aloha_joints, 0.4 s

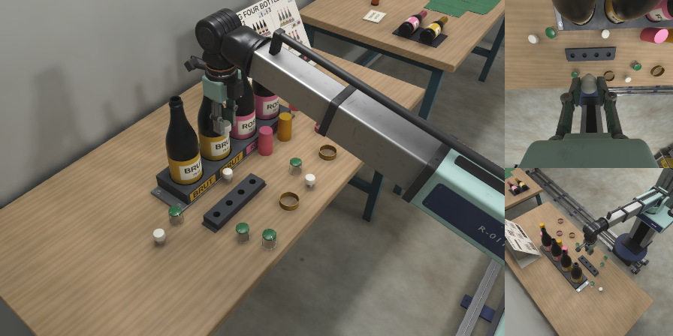R joints 0 102 161 155 0 -103 0, 807 1 277, 0 0 -100, 1 -100 0, 28. Torso joints 589. Camera 263 581 911, 44 -56 -70, -78 -62 0
[0.000, 1.786, 0.161, 0.155, 0.002, -1.789, -0.006, 0.29, 0.589]

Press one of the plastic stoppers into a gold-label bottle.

[-0.019, 1.836, 0.211, 0.205, 0.003, -1.837, 0.013, 0.19, 0.589]
